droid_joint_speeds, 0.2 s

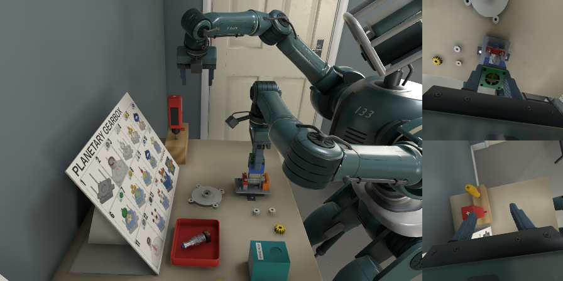R joints 132 8 -128 58 -64 111 -55, 526 -198 285, -5 -50 -87, -100 8 1, 70. L joints 100 15 -87 106 -79 93 -95, 362 -7 104, 0 0 -100, -10 -99 0, 41. Torso joints 313. Base. Camera 577 743 576, -9 -88 -47, -100 9 3

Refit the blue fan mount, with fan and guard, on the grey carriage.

[0.00, 0.00, 0.00, 0.00, 0.00, 0.00, 0.00, 0.37, -0.10, 0.00, -0.09, 0.04, -0.13, -0.09, 0.02, 0.65, 0.000, 0.000, 0.000, 0.00]
